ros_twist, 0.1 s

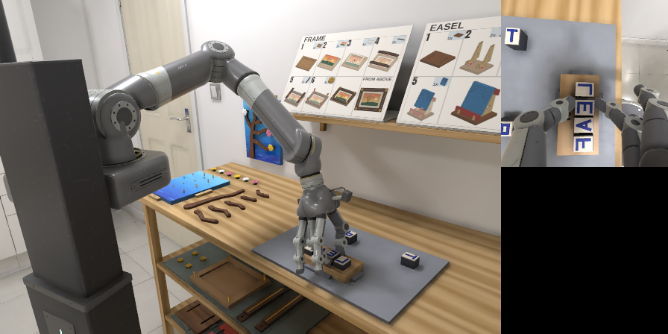R 296 -468 59, -16 -35 -92, -94 32 4, 31, tips 0 -28 175, 30 95 176, 0 26 178, -30 96 176. Camera -496 -721 555, 82 50 -30, 50 -86 -6

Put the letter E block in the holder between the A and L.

twist: {linear: {x: 0.000, y: 0.000, z: 0.005}, angular: {x: 0.00, y: 0.00, z: 0.00}}
gripper: {position: 0.034}
thumb: {thumb_x: 0.000, thumb_y: -0.011, thumb_z: 0.000}
index: {index_x: 0.000, index_y: 0.000, index_z: 0.000}
middle: {middle_x: 0.000, middle_y: 0.021, middle_z: -0.002}
ring: {ring_x: 0.000, ring_y: 0.000, ring_z: 0.000}
